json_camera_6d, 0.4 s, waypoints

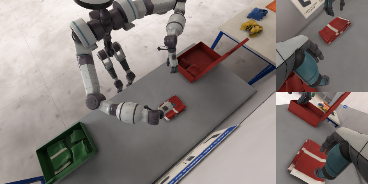R 236 142 1081, 25 28 93, 77 -63 -1, 55, tips 21 20 153, 30 96 155, 6 96 155. L 290 -215 1183, 4 33 94, -42 -85 32, 55, tips 21 -20 153, 30 -96 154, 6 -96 154. Base. Camera 1988, -7 -42 -90
{"right": {"position": [0.236, 0.142, 1.081], "rotation": [-0.583, -0.719, 0.377, 0.773, -0.634, -0.013], "gripper": 0.055, "thumb": [0.021, 0.020, 0.153], "index": [0.030, 0.096, 0.155], "middle": [0.006, 0.096, 0.155]}, "left": {"position": [0.290, -0.215, 1.183], "rotation": [-0.908, 0.406, -0.103, -0.417, -0.852, 0.317], "gripper": 0.055, "thumb": [0.021, -0.020, 0.153], "index": [0.030, -0.096, 0.154], "middle": [0.006, -0.096, 0.154]}, "base": [0.000, 0.000, 0.000]}

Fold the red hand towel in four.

{"right": {"position": [0.232, 0.144, 1.081], "rotation": [-0.583, -0.719, 0.378, 0.768, -0.640, -0.032], "gripper": 0.056, "thumb": [0.021, 0.020, 0.153], "index": [0.030, 0.096, 0.155], "middle": [0.006, 0.096, 0.155]}, "left": {"position": [0.291, -0.215, 1.183], "rotation": [-0.908, 0.406, -0.103, -0.417, -0.852, 0.317], "gripper": 0.056, "thumb": [0.021, -0.020, 0.154], "index": [0.030, -0.096, 0.154], "middle": [0.006, -0.096, 0.154]}, "base": [0.000, 0.000, 0.000]}
